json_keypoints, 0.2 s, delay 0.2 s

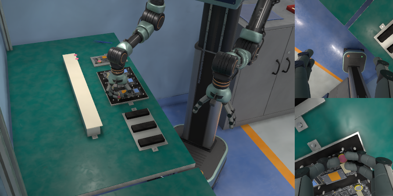R 402 -291 11, -1 0 -100, 47 -88 0, 9, tips 0 -17 129, 12 10 131, -12 8 130. L 514 216 202, 0 0 -100, 0 -100 0, 126, tips 0 75 145, 12 -74 147, -12 -74 147. Base. Camera 1459 432 1004, -70 -37 -61, -49 87 4
{"right": {"points": [403.0, -291.2, 131.3, 395.6, -278.3, 11.4, 409.1, -303.5, 11.3], "thumb": [0.0, -16.7, 129.4], "index": [11.5, 10.2, 130.7], "middle": [-11.5, 7.9, 130.5]}, "left": {"points": [514.2, 215.8, 322.4, 514.0, 142.8, 202.4, 514.0, 288.9, 202.4], "thumb": [0.0, 75.1, 145.4], "index": [11.5, -74.1, 146.5], "middle": [-11.5, -74.1, 146.5]}, "base": [0.0, 0.0, 0.000]}

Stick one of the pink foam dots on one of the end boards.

{"right": {"points": [402.6, -291.1, 131.0, 393.8, -275.8, 11.1, 409.9, -305.9, 10.9], "thumb": [0.0, -20.1, 129.5], "index": [11.5, 13.2, 130.8], "middle": [-11.5, 11.5, 130.5]}, "left": {"points": [514.3, 215.7, 322.3, 514.1, 142.8, 202.2, 514.1, 288.9, 202.4]}, "base": [0.0, -0.1, 0.000]}
